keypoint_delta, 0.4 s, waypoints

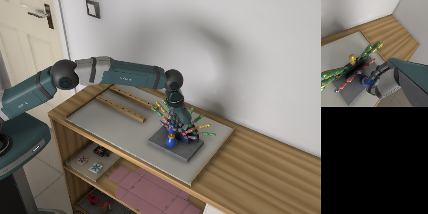R 48 930 1069, -43 86 28, 80 51 -33, 13, tips 15 32 124, 24 59 126, 6 60 125. Base. Camera 1075, 0 62 79, 100 0 0

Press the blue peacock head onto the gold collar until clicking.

R500505501510507495490494503t501504499i500497499m500497500 B500500500
